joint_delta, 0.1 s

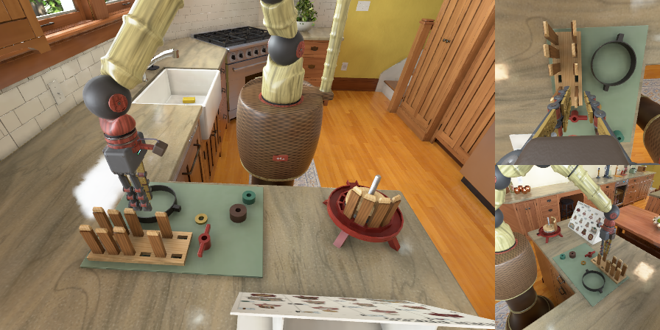R joints 38 29 28 76 1 46 53, 573 -401 177, 0 1 -100, -100 3 0, 28. Torso joints 413. Base. Camera 1028 -127 653, -79 -1 -62, -2 100 1

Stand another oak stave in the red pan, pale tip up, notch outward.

R526541486457494512480500 B500500500
